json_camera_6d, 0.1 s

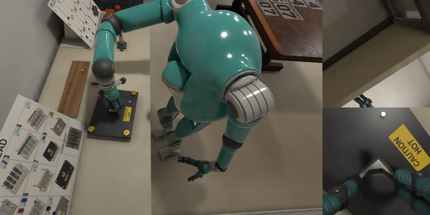R -225 -17 759, -11 48 87, 73 63 -26, 42, tips 0 -30 145, 12 29 147, -12 30 146. L 133 341 906, -96 -3 -28, 24 42 -88, 126, tips 0 75 145, 12 -74 147, -12 -74 147. Base. Camera 1544, 12 -49 -86
{"right": {"position": [-0.225, -0.017, 0.759], "rotation": [0.674, -0.604, 0.425, 0.729, 0.634, -0.257], "gripper": 0.042, "thumb": [0.000, -0.030, 0.145], "index": [0.012, 0.029, 0.147], "middle": [-0.012, 0.030, 0.146]}, "left": {"position": [0.133, 0.341, 0.906], "rotation": [-0.141, 0.909, 0.392, 0.241, 0.416, -0.877], "gripper": 0.126, "thumb": [0.000, 0.075, 0.145], "index": [0.012, -0.074, 0.147], "middle": [-0.012, -0.074, 0.147]}, "base": [0.000, 0.000, 0.000]}

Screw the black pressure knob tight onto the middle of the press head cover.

{"right": {"position": [-0.226, -0.017, 0.758], "rotation": [0.250, -0.831, 0.497, 0.961, 0.276, -0.023], "gripper": 0.046, "thumb": [0.000, -0.032, 0.145], "index": [0.012, 0.032, 0.147], "middle": [-0.012, 0.031, 0.146]}, "left": {"position": [0.133, 0.341, 0.906], "rotation": [-0.141, 0.909, 0.392, 0.241, 0.416, -0.877], "gripper": 0.126, "thumb": [0.000, 0.075, 0.145], "index": [0.012, -0.074, 0.147], "middle": [-0.012, -0.074, 0.147]}, "base": [0.000, 0.000, 0.000]}
